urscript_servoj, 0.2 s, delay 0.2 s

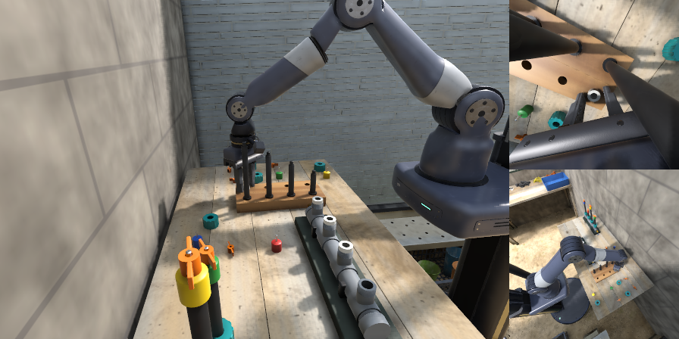R joints 10 56 68 0 56 38, 597 -96 42, 0 0 -100, 74 67 0, 36. Torso joints 514. Base. Camera 628 636 401, -7 -92 -39, -99 10 -4
servoj([0.1776, 0.9723, 1.1937, -0.0016, 0.9768, 0.6608])
rq_move(172)
set_torso([0.514])
set_base([0.000, 0.000, 0.0000])

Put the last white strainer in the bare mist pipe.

servoj([0.1826, 0.9687, 1.2021, 0.0090, 0.9645, 0.6498])
rq_move(216)
